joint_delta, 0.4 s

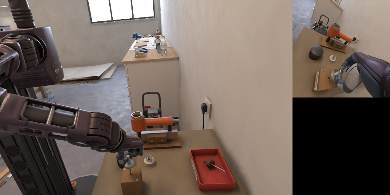R joints 86 90 -116 99 121 -35 -60, 380 -383 128, 0 0 -100, 71 71 0, 3, tips 14 26 91, 16 45 92, 6 37 56, -8 34 51, -18 33 46. Torso joints 721. Base. Camera 398 -809 524, 11 90 -41, 98 -15 -9

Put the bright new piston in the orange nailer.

R570545632552453300579497t502518490i504482486m500500498r500500498l500500499 B500500500
